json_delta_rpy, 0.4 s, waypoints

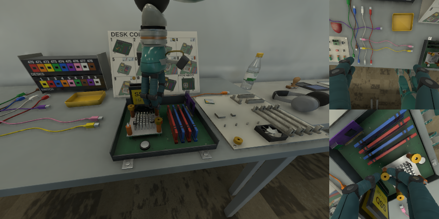R 486 -30 74, 1 0 -100, -87 50 -1, 14, tips 0 -16 145, 12 14 146, -12 15 147. L 511 372 314, 0 1 -100, 0 -100 -1, 126, tips 0 75 145, 12 -74 147, -12 -74 147. Base. Head -8 33. Camera 195 -12 235, 83 -12 -54, -14 -99 0

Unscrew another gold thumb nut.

{"right": {"position": {"x": -1.9, "y": -1.2, "z": 0.0}, "rotation": {"roll": 0.4, "pitch": 0.0, "yaw": -52.0}, "grip": 0.15, "thumb": {"thumb_x": 0.0, "thumb_y": -1.3, "thumb_z": -0.1}, "index": {"index_x": 0.0, "index_y": 3.2, "index_z": 0.0}, "middle": {"middle_x": 0.0, "middle_y": 3.9, "middle_z": -0.1}}, "left": {"position": {"x": 0.2, "y": -0.2, "z": -0.5}}, "base": {"forward": 0.0, "left": -0.2, "turn_left": 0.0}}
